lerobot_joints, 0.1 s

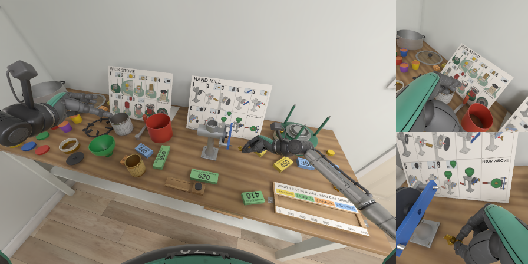R joints 11 44 -24 91 67 -43 41, 496 -208 108, 0 73 -68, 95 -22 -24, 0, tips 15 40 123, 17 54 124, 7 45 63, -10 43 56, -21 41 51. L joints -16 53 20 134 37 -56 94, 467 302 367, 58 -58 -57, -71 -70 -1, 96, tips 15 12 123, 21 -106 124, 4 -106 125, -13 -107 122, -28 -104 102. Torso joints 448. Base. Head 0 46. Camera 79 0 649, 70 0 -72, 0 -100 0
{"right_j1.pos": 11.0, "right_j2.pos": 44.0, "right_j3.pos": -23.6, "right_j4.pos": 91.0, "right_j5.pos": 67.0, "right_j6.pos": -42.9, "right_j7.pos": 40.7, "right_grip.pos": 0, "right_thumb_x.pos": 15.2, "right_thumb_y.pos": 40.4, "right_thumb_z.pos": 122.6, "right_index_x.pos": 16.6, "right_index_y.pos": 54.4, "right_index_z.pos": 123.9, "right_middle_x.pos": 6.6, "right_middle_y.pos": 44.7, "right_middle_z.pos": 63.1, "right_ring_x.pos": -9.8, "right_ring_y.pos": 43.4, "right_ring_z.pos": 55.6, "right_little_x.pos": -21.5, "right_little_y.pos": 41.5, "right_little_z.pos": 51.1, "left_j1.pos": -16.0, "left_j2.pos": 53.1, "left_j3.pos": 20.0, "left_j4.pos": 134.3, "left_j5.pos": 37.0, "left_j6.pos": -55.9, "left_j7.pos": 93.9, "left_grip.pos": 100, "left_thumb_x.pos": 15.1, "left_thumb_y.pos": 12.0, "left_thumb_z.pos": 123.1, "left_index_x.pos": 21.1, "left_index_y.pos": -105.7, "left_index_z.pos": 124.2, "left_middle_x.pos": 4.0, "left_middle_y.pos": -106.2, "left_middle_z.pos": 125.3, "left_ring_x.pos": -12.6, "left_ring_y.pos": -106.9, "left_ring_z.pos": 121.5, "left_little_x.pos": -28.1, "left_little_y.pos": -104.4, "left_little_z.pos": 102.2, "t1.pos": 448.0, "forward.pos": 0.0, "left.pos": 0.0, "turn_left.pos": 0.0, "pan.pos": -0.1, "tilt.pos": 45.7}

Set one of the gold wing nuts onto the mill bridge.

{"right_j1.pos": 11.0, "right_j2.pos": 43.5, "right_j3.pos": -22.6, "right_j4.pos": 89.5, "right_j5.pos": 70.9, "right_j6.pos": -42.6, "right_j7.pos": 39.0, "right_grip.pos": 0, "right_thumb_x.pos": 16.1, "right_thumb_y.pos": 48.8, "right_thumb_z.pos": 119.6, "right_index_x.pos": 18.0, "right_index_y.pos": 46.3, "right_index_z.pos": 120.9, "right_middle_x.pos": 6.5, "right_middle_y.pos": 44.8, "right_middle_z.pos": 63.1, "right_ring_x.pos": -9.9, "right_ring_y.pos": 43.7, "right_ring_z.pos": 55.3, "right_little_x.pos": -21.1, "right_little_y.pos": 41.5, "right_little_z.pos": 51.2, "left_j1.pos": -16.1, "left_j2.pos": 53.1, "left_j3.pos": 20.1, "left_j4.pos": 134.4, "left_j5.pos": 37.0, "left_j6.pos": -55.9, "left_j7.pos": 93.9, "left_grip.pos": 100, "left_thumb_x.pos": 15.0, "left_thumb_y.pos": 12.0, "left_thumb_z.pos": 123.1, "left_index_x.pos": 21.1, "left_index_y.pos": -105.6, "left_index_z.pos": 124.2, "left_middle_x.pos": 4.0, "left_middle_y.pos": -106.2, "left_middle_z.pos": 125.3, "left_ring_x.pos": -12.6, "left_ring_y.pos": -106.9, "left_ring_z.pos": 121.5, "left_little_x.pos": -28.1, "left_little_y.pos": -104.4, "left_little_z.pos": 102.2, "t1.pos": 448.0, "forward.pos": 0.0, "left.pos": 0.0, "turn_left.pos": 0.0, "pan.pos": -0.1, "tilt.pos": 45.7}
